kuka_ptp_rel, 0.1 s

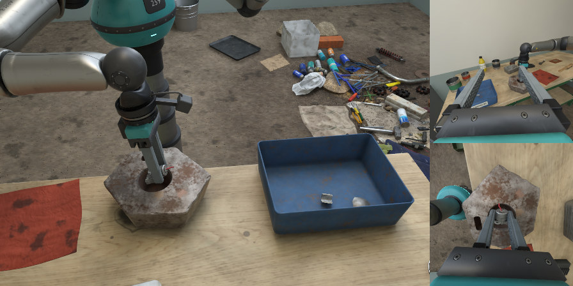R joints 54 71 -58 114 -102 85 4, 371 -285 939, 10 6 -99, 58 -81 1, 26. L joints 15 43 5 141 -86 54 -15, 345 57 1200, 43 -90 -7, -90 -43 0, 80. Torso joints 277. Camera 775 -570 1436, -50 56 -66, 76 65 -3

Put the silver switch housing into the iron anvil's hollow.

R: PTP_REL {A1 -0.30, A2 0.41, A3 -0.05, A4 0.07, A5 0.01, A6 -0.42, A7 -0.24}
R: GRIP(17.3)
